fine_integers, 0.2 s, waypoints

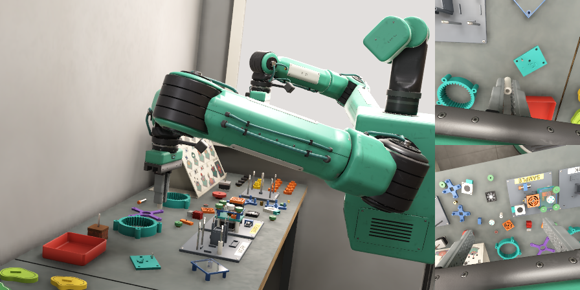R 442 -373 292, 0 0 -100, 0 100 0, 110. L 584 60 145, 0 1 -100, 14 99 1, 11. Base. Camera 156 1282 493, 23 -96 -15, -96 -25 10
44156,-37348,29160,0,-31395,-27,11000,58428,6029,14532,2152,31318,91,1119,0,0,0

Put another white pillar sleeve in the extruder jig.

44166,-37356,29128,1,-31403,-46,11000,54910,1220,14844,2365,31385,31,913,-7,-9,6
